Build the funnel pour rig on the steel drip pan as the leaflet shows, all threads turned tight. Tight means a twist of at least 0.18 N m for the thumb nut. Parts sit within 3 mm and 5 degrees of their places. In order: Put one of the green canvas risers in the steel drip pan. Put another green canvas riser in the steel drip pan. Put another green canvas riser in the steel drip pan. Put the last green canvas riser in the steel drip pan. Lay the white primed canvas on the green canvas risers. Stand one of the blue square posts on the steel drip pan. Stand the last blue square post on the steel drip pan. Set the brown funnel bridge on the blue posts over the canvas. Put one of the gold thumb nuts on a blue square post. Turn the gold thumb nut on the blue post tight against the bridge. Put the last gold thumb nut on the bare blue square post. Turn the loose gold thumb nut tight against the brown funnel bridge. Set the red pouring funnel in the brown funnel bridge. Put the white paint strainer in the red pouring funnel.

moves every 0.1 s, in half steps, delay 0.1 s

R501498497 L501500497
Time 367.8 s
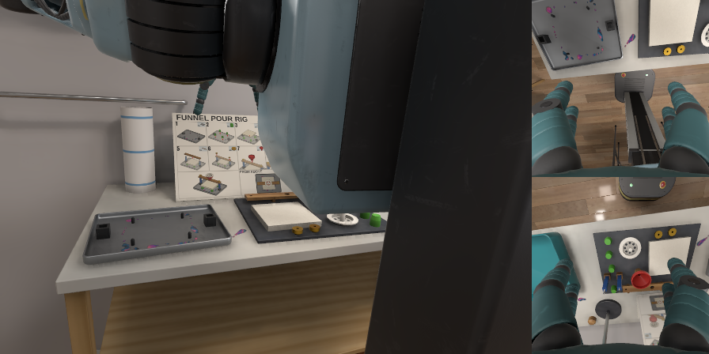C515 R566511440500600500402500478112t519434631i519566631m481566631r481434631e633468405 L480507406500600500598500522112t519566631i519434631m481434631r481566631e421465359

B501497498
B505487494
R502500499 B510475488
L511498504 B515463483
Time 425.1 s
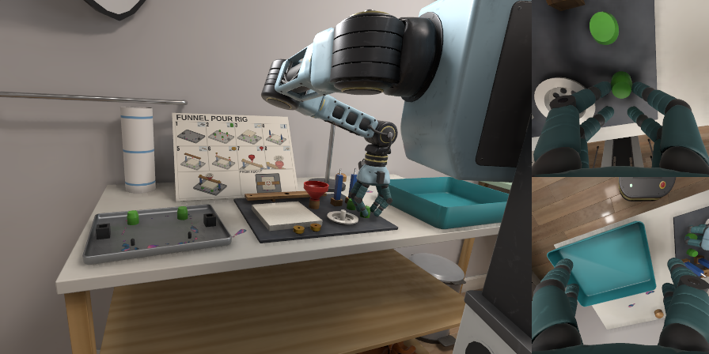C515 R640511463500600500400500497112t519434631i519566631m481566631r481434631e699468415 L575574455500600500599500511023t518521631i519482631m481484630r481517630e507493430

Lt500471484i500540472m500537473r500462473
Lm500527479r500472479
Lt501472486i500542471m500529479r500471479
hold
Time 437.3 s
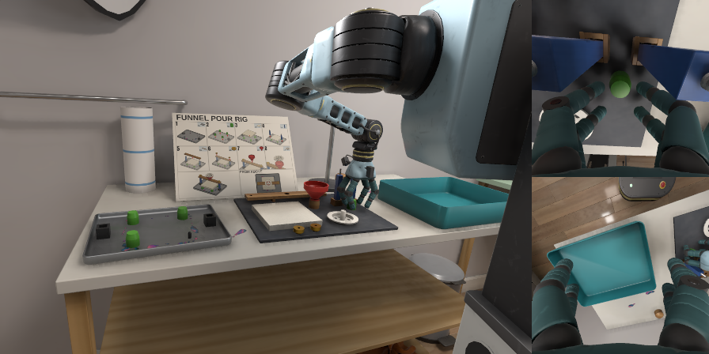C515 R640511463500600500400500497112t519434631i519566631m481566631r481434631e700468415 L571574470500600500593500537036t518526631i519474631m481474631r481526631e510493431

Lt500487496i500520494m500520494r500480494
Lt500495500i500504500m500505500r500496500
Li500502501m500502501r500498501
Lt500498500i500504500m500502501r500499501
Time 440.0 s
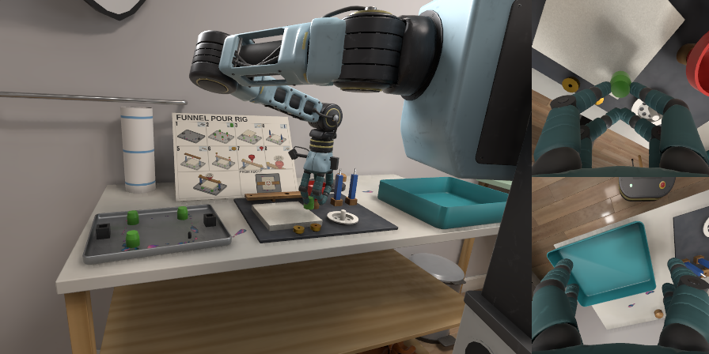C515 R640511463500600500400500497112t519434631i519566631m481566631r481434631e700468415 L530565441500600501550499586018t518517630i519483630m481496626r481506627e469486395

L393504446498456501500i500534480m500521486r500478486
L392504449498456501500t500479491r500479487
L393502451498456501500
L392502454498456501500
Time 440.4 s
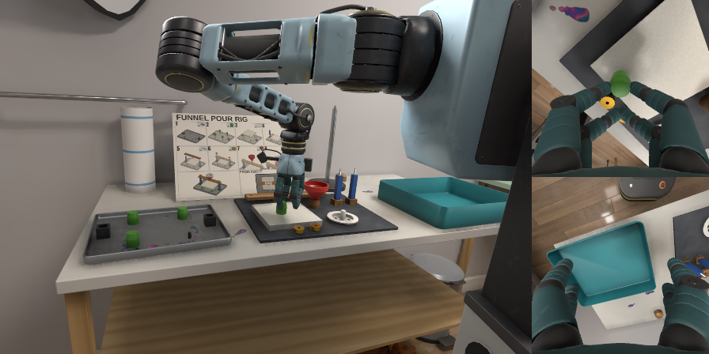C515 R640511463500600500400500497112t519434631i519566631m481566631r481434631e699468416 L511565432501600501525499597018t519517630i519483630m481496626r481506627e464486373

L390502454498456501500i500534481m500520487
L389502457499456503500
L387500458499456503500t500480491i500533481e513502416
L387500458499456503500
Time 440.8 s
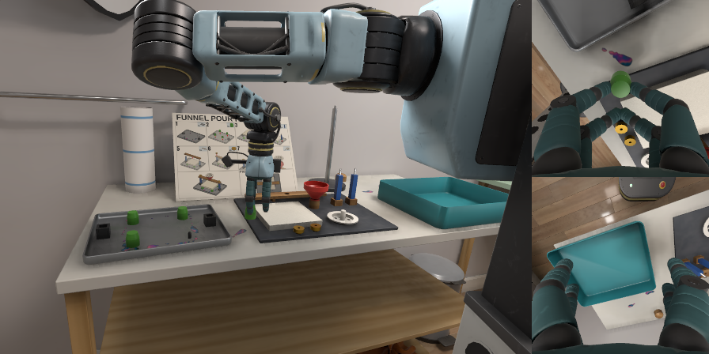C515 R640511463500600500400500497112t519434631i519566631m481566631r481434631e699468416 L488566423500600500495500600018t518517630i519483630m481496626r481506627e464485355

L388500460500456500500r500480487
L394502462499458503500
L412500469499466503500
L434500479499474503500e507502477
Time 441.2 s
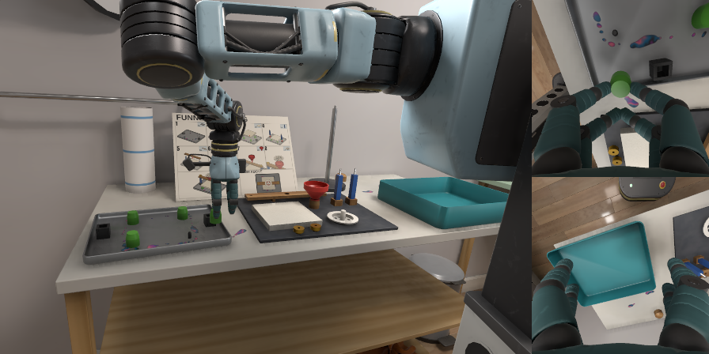C515 R640511463500600500400500497112t519434631i519566631m481566631r481434631e699468416 L471566417501600500472500596018t518517630i519483630m481496626r481506627e467485345

L462500488
hold
hold
hold
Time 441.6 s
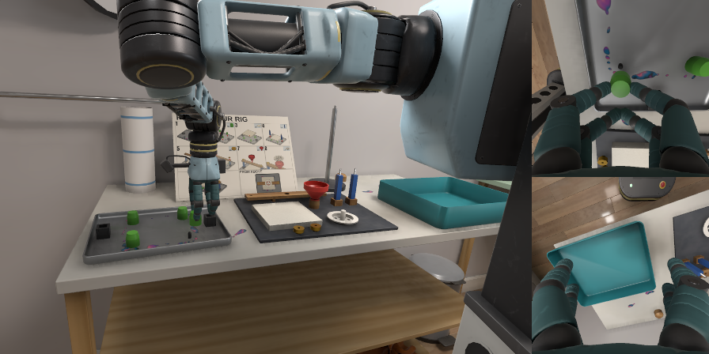C515 R640511463500600500400500497112t519434631i519566631m481566631r481434631e699468416 L464566415500600500464500593018t518517630i519483630m481496626r481506627e467485343

hold
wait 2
L504498498
hold
L504498498
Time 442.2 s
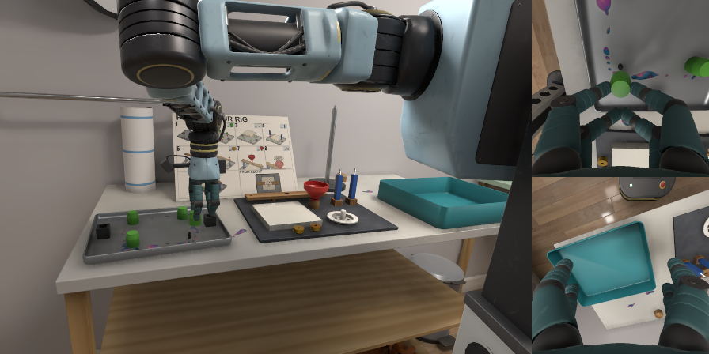C515 R640511463500600500400500497112t519434631i519566631m481566631r481434631e699468416 L464566415500600500464500593018t518517630i519483630m481496626r481506627e467485343

L504498498
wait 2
L488506492
L477514488
L480518489
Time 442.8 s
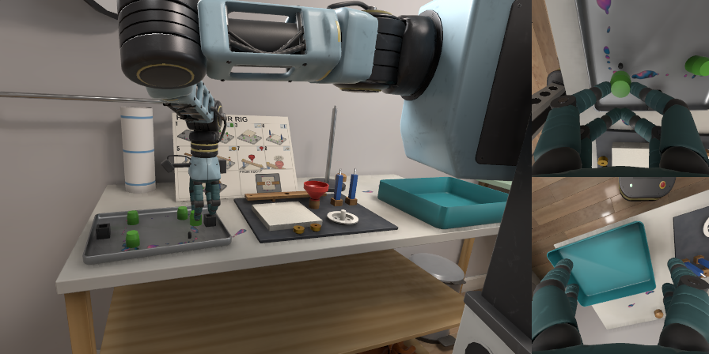C515 R640511463500600500400500497112t519434631i519566631m481566631r481434631e699468416 L464567415500600500464500593018t518517630i519483630m481496626r481506627e467485343

L490520493
L498520496
L499520498
L501520497i500534480r500479487
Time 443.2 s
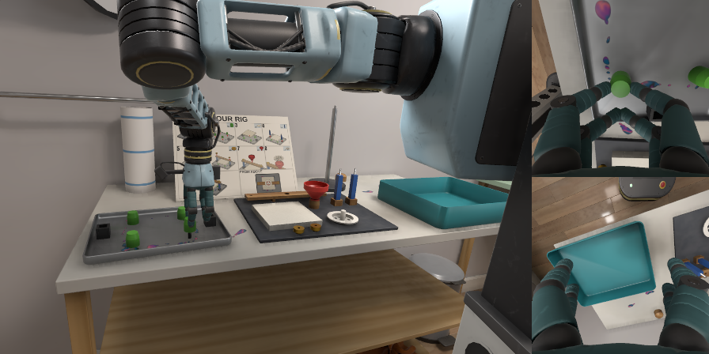C515 R640511463500600500400500497112t519434631i519566631m481566631r481434631e699468416 L461571414500600500464500593018t518517630i519483630m481496626r481506627e467485344

L502522499
L501522497
L501526497
L499526498
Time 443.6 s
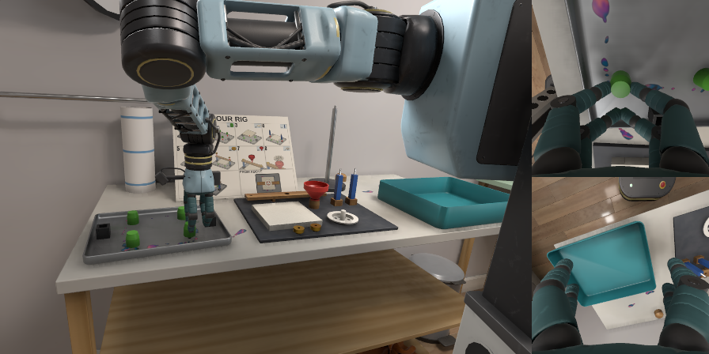C515 R641511462500600500400500497112t519434631i519566631m481566631r481434631e699468416 L462574414499600500464500593018t518518630i519483630m481496626r481506627e466485346

L499526498t500478490i500535478m500522485r500477485
L499522498t500476490i500537477m500524484r500475484
L499518498501500497500t500475488i500537478m500524483r500475483
Lt500474487i500538476m500526481r500474481
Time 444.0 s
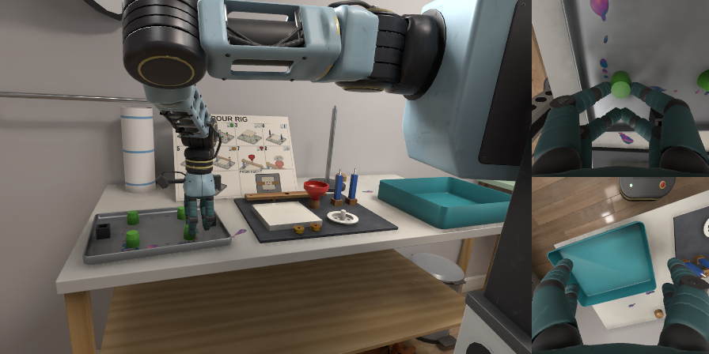C515 R641511462500600500400500497112t519434631i519566631m481566631r481434631e699468416 L462575414498600500464500593018t518518629i519483629m481496626r481506627e466485347

Li500538477m500525482
hold
Li500539476m500526481r500473481
L498518496
hold
L498520496
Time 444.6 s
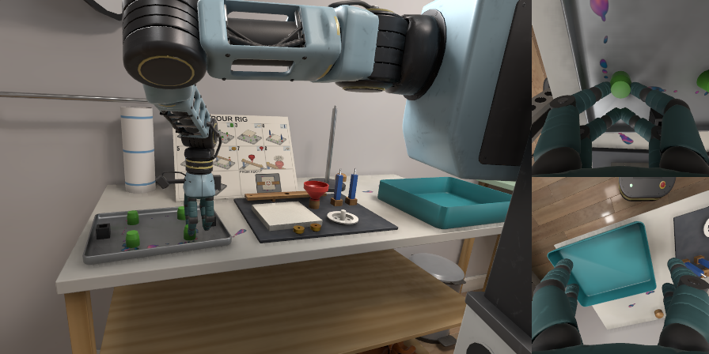C515 R641511462500600500400500497112t519434631i519566631m481566631r481434631e699468416 L461575414498600500464500593018t518517629i519483629m481496626r481505627e466485347

L499522498
hold
Lt500473487i500539475m500527480r500472480
hold
Lt500473486i500540474m500528479r500472479
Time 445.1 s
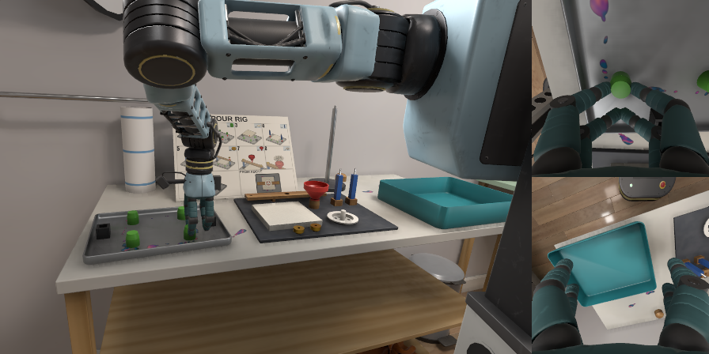C515 R641511462500600500400500497112t519434631i519566631m481566631r481434631e699468416 L461575414498600500464500593018t518517629i519483629m481496626r481505627e466485347

hold
L499520498t500479491i500532483m500522486r500478486
L499516498t500493498i500512496m500508496r500492496
L499510498t500501500i500499500m500499500r500501500
L498504496t500503500i500497500m500497500r500503500
L499494498t500505500i500496500m500495500r500504500e504508489
L501470497t500518501i500482501m500476503r500523503
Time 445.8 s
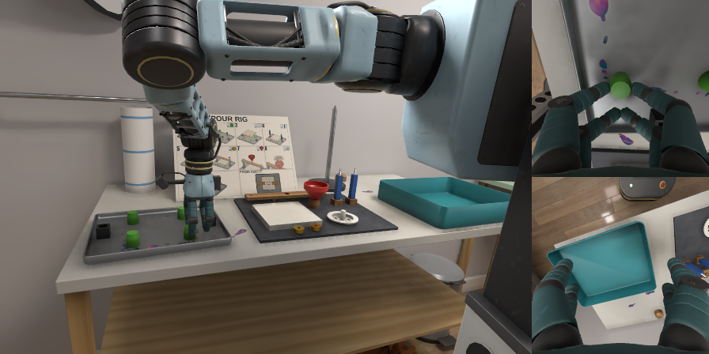C515 R640511463500600500400500497112t519434631i519566631m481566631r481434631e699468416 L461576414499600499464500593025t518520629i519479630m481493627r481508627e466485347

L507448501502504499500t500532501i500466500m500463504r500536504
L530434513500522500500t500529501i500470501m500461503r500539503
L554432533500544500500t500516500i500481500m500472501
L576444549499564498500t500505500i500493500r500515499
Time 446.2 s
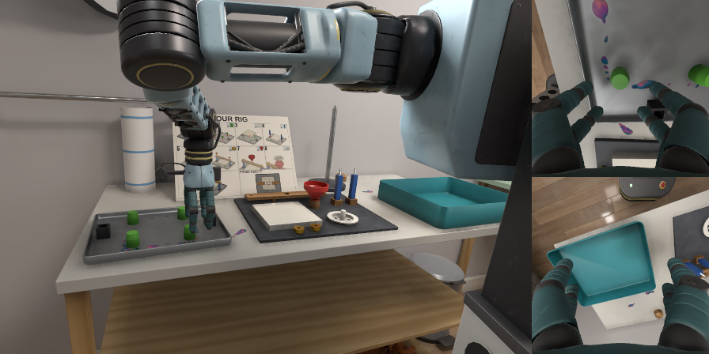C515 R640511462500600500400500497112t519434631i519566631m481566631r481434631e699468416 L464567415499600500471500596084t518551631i519451631m481458632r481542632e467485344

L588462560499576498500r500507499
L595478563500582500500m500497500
L598486564500582500500r500502500
L598488564502582499500
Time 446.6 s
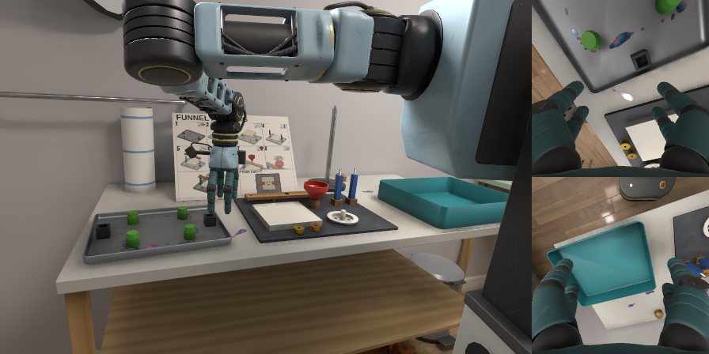C515 R640511463500600500400500497112t519434631i519566631m481566631r481434631e699468416 L481560428499600500523501597090t518553631i519447631m481448631r481552631e464484356

L597490562501582497500
L597490562501584497500
L598490564500584500500
L597490562502582499500
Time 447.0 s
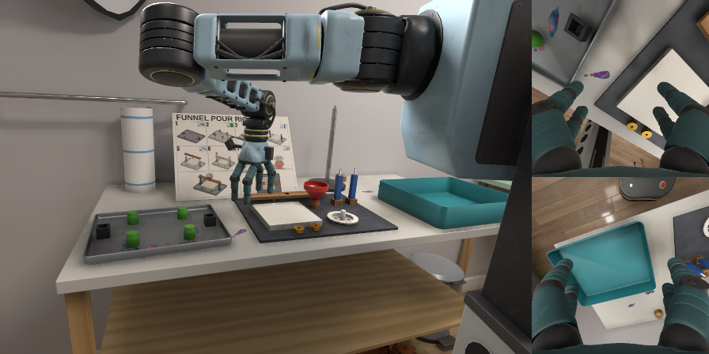C515 R640511463500600500400500497112t519434631i519566631m481566631r481434631e699468416 L499559439500600499569501573090t518553631i519447631m481447631r481553631e464485374

L594488559502578499500e519496603
L577490547501564497500e523492586
L557492536502548499500
L532496519502526499500
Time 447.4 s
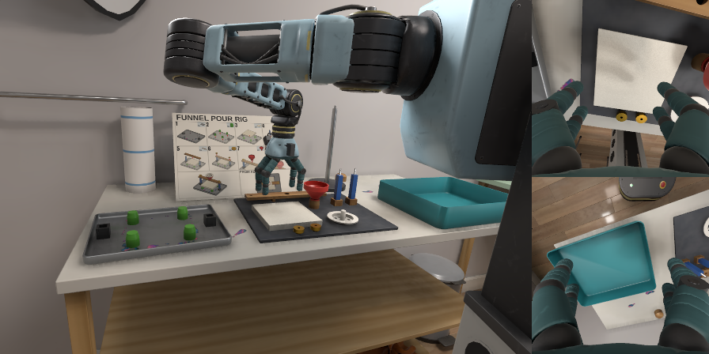C515 R640511463500600500400500497112t519434631i519566631m481566631r481434631e699468416 L512557448500600500591500541090t518553631i519447631m481447631r481553631e467484390

L514498507
hold
L499498498500500500500
hold
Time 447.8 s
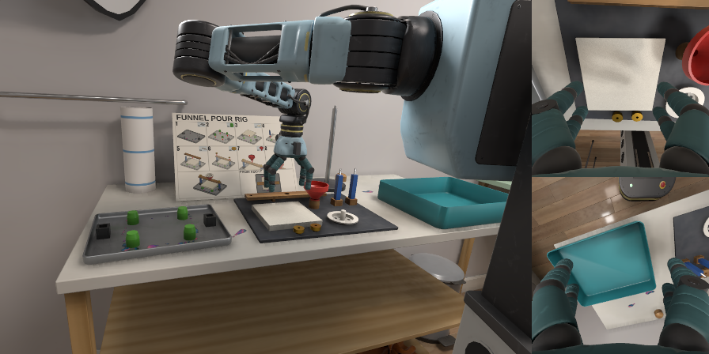C515 R640511463500600500400500497112t519434631i519566631m481566631r481434631e699468416 L515557450500600500594500534090t518553631i519447631m481447631r481553631e468484392

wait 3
L499500498
hold
hold
Lt500503500i500498500m500497500r500502500
Lt500514498i500487498m500486498r500513498
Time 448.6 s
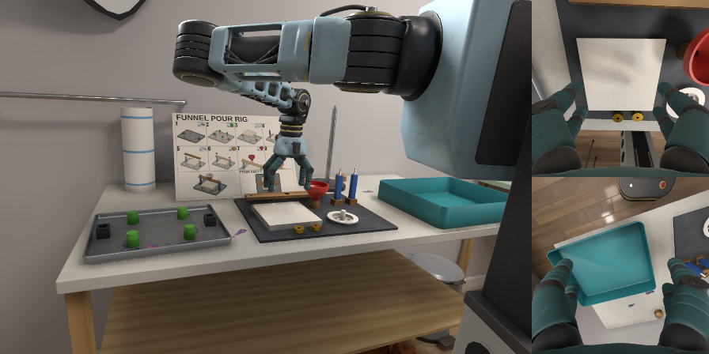C515 R640511463500600500400500497112t519434631i519566631m481566631r481434631e699468416 L515557450500600500594500534092t518555631i519446631m481446631r481554631e468484392

Lt500527492i500472491m500472491r500528491
Lt500534484i500464484m500464484r500536484
Lt500527484i500470483m500470483r500530483
Lt500516489
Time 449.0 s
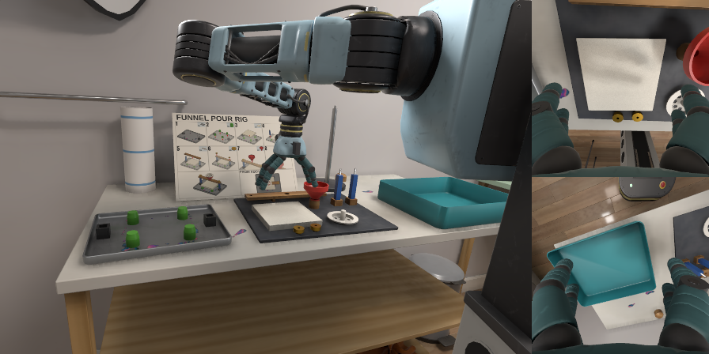C515 R640511463500600500400500497112t519434631i519566631m481566631r481434631e699468416 L515557450500600500594500534112t518588618i519414619m481413620r481587619e468484392

hold
hold
hold
L500518496t500498502i500504503m500503502r500496503
L500538496t500490508i500516512m500515512r500484512
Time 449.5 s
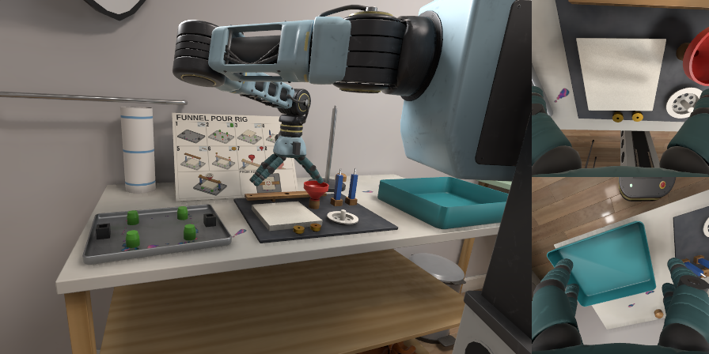C515 R640511463500600500400500497112t519434631i519566631m481566631r481434631e699468416 L515557450500600500594500534112t518594613i519408615m481406613r481593614e468484392

L501564497t500497503i500506505m500505504r500495505
L501578497t500489508i500520512m500518512r500480512
L501582497t500501499i500499499m500498498r500500499
L501576497t500492505i500515507m500512507r500485507
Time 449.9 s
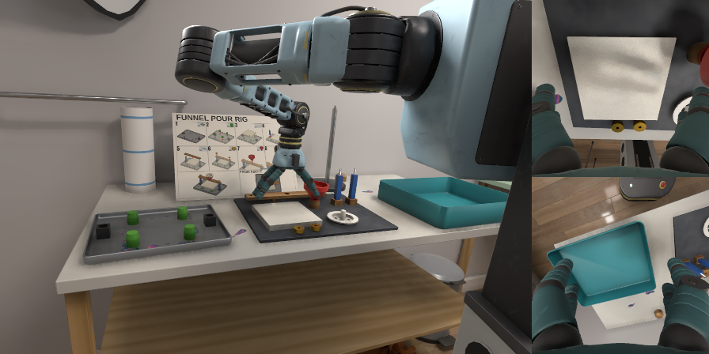C515 R640511463500600500400500497112t519434631i519566631m481566631r481434631e699468416 L515569450500600499594501534112t518586620i519422625m481418623r481579625e470487395

L501560497t500505496i500487491m500491493r500512491
L500544496t500504496
L500528496i500485490r500515490
Li500493494m500495496r500509493
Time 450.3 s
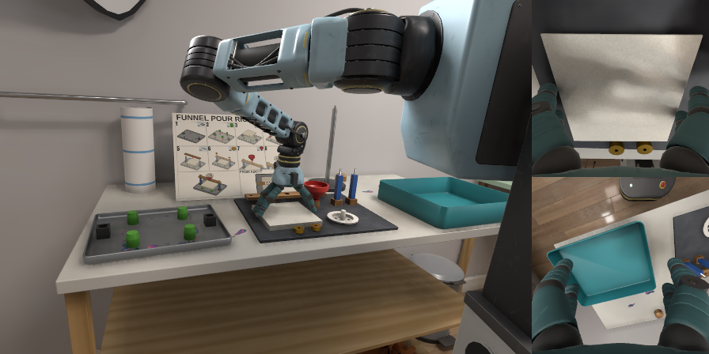C515 R640511462500600500400500497112t519434631i519566631m481566631r481434631e699468416 L515579450500600500594500534112t518589617i519413619m481413619r481587619e471490397

Li500498498r500503498
L501498497r500499500
hold
Lt500493504i500506504m500505503r500494504
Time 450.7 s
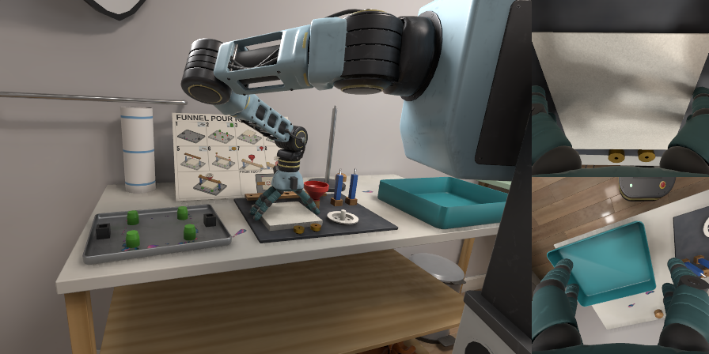C515 R640511463500600500400500497112t519434631i519566631m481566631r481434631e699468416 L515580450500600500594500534112t518588617i519410616m481410617r481591616e471490397

Lt500487508i500512508m500511507r500487508
Lt500496503i500512508m500511507r500487508
Lt500501499i500499499m500499499r500497502
Lt500497502i500503502m500502502
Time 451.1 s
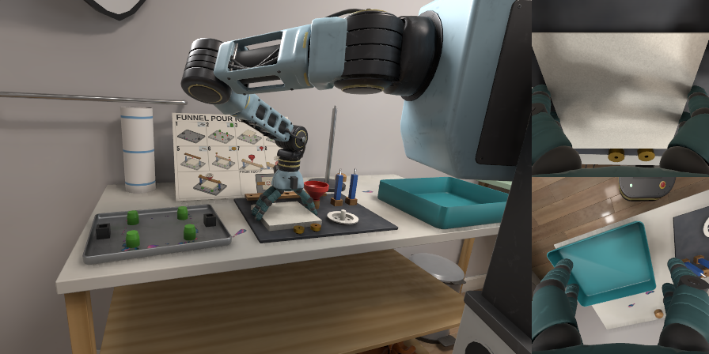C515 R640511463500600500400500497112t519434631i519566631m481566631r481434631e699468416 L515580450500600500594500534112t518584620i519415620m481415620r481584620e471490397

Lt500495503i500504503m500504503r500497502
Li500506504m500506504r500494504
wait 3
L499500498
L499498498
Lm500503502
L501496497
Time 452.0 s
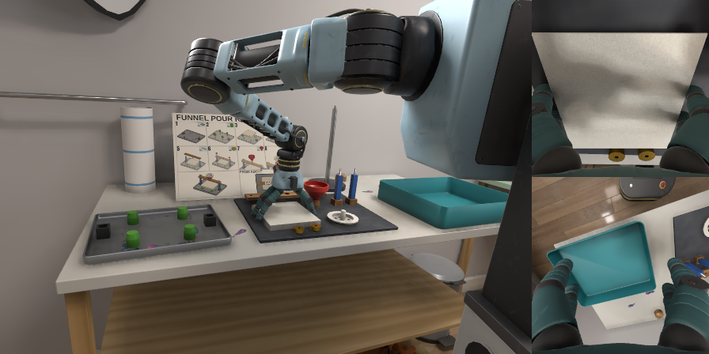C515 R640511463500600500400500497112t519434631i519566631m481566631r481434631e699468416 L515579450500600500594500534112t518581622i519416621m481416621r481582622e471490397

hold
L501494497
Lm500503502
L500494500
L500494500
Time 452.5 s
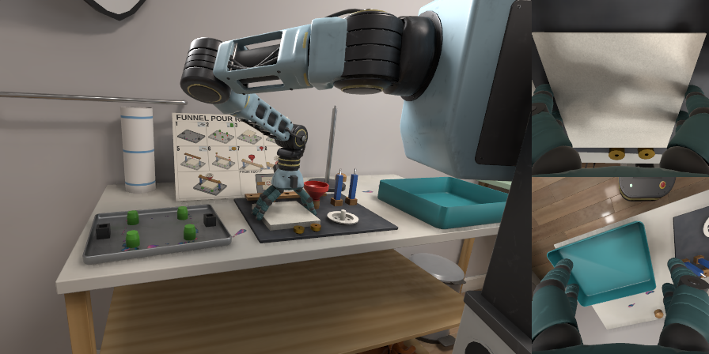C515 R640511463500600500400500497112t519434631i519566631m481566631r481434631e699468416 L515579450500600500594500534112t518581622i519417621m481417621r481581622e471490397

L500486500
L501478497
L501472497
L501474497
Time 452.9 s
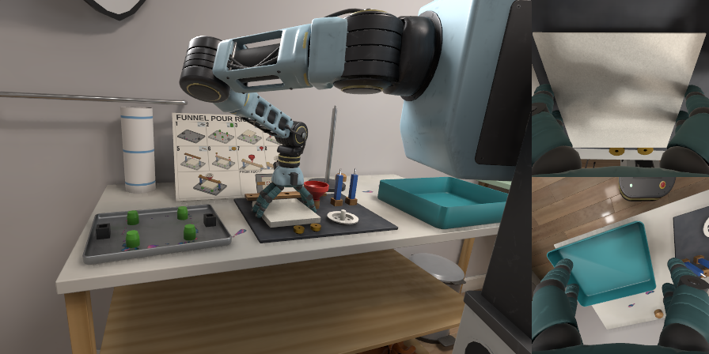C515 R640511463500600500400500497112t519434631i519566631m481566631r481434631e699468416 L515576450500600500594500534112t518581622i519417621m481417621r481581622e470489396

hold
hold
hold
hold
L488486492
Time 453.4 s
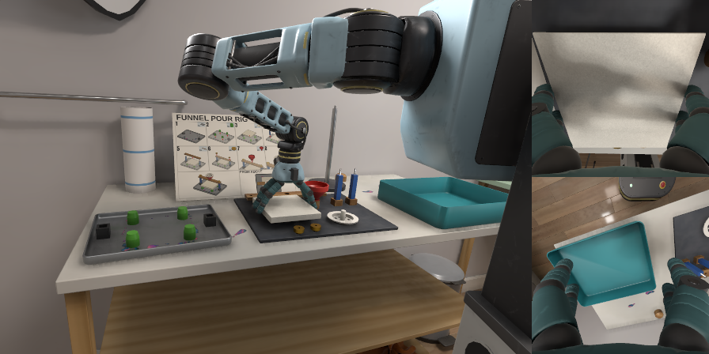C515 R640511463500600500400500497112t519434631i519566631m481566631r481434631e699468416 L515574450500600500594500534112t518581622i519417621m481417621r481581623e470489395

L470474487
L444470477
L423476469500498500500
L401484458
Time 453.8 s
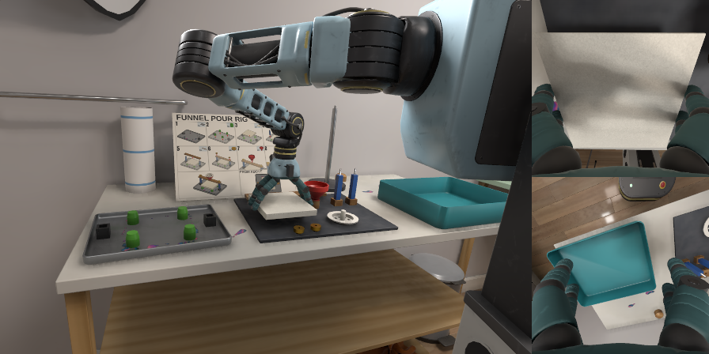C515 R640511463500600500400500497112t519434631i519566631m481566631r481434631e699468415 L508570447500600500594500534112t518581622i519417621m481417622r481581623e466487387

L386490454500498500500
L379492453500498500500
L376492452500496500500
L378490451
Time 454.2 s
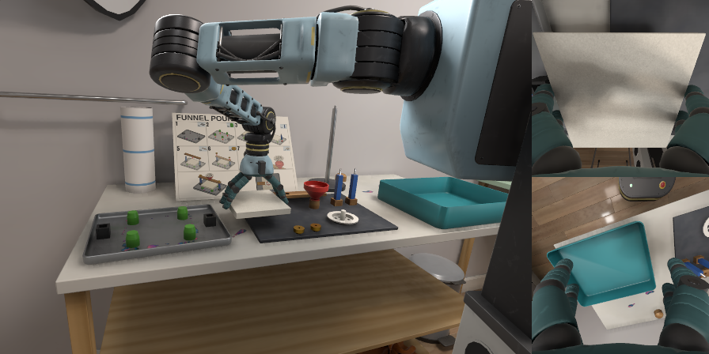C515 R640511463500600500400500497112t519434631i519566631m481566631r481434631e699468416 L488569440501600500594499535112t518580622i519417621m481417622r481581623e463485370

L378492451t500494503i500508504m500507503r500492504
Re500500500 L378492451499498503500e503500442
L378492451499496503500e505502452
L379492453r500493503e505504463
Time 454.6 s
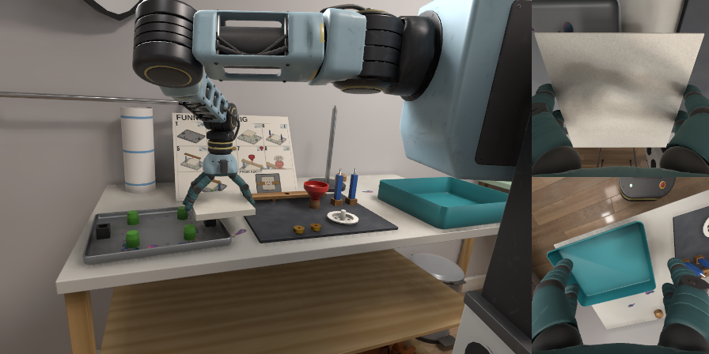C515 R640511463500600500400500497112t519434631i519566631m481566631r481434631e699468415 L465567431501600500593499537112t518579623i519419622m481419622r481579623e464485359

L383492453e504500470
L395492459e504504483
L410492465499498503500e502504490
L433492473e499498498
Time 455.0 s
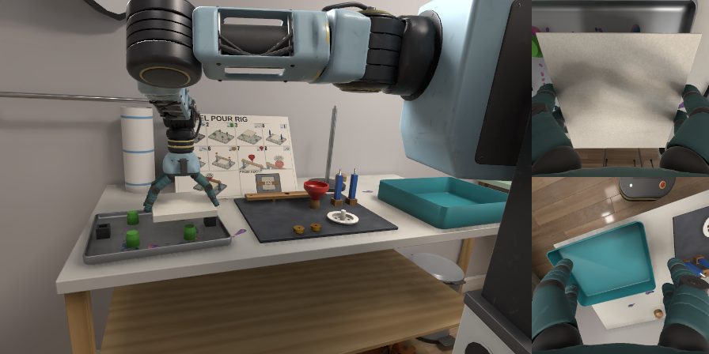C515 R640511463500600500400500497112t519434631i519566631m481566631r481434631e699468416 L445566424501600500593499538112t518577624i519420622m481420622r481578624e464485354

L454494479e500498500
L475496487i500506503m500506503r500494503
Lt500496502i500508504m500507504r500493503
L499498498i500509504m500508504r500492504
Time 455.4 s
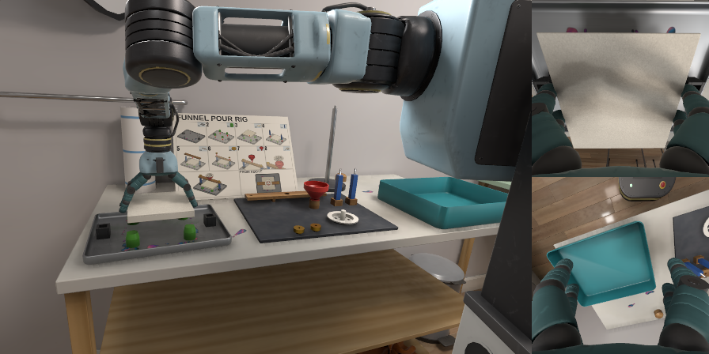C515 R640511463500600500400500497112t519434631i519566631m481566631r481434631e699468416 L437566421500600500592500538112t518577624i519421623m481421623r481577624e464485354

Lt500495503i500509505m500509505r500490505
Lt500494503i500510505m500510505r500489505
Li500510505
hold
L504496498r500490504
Lr500490504
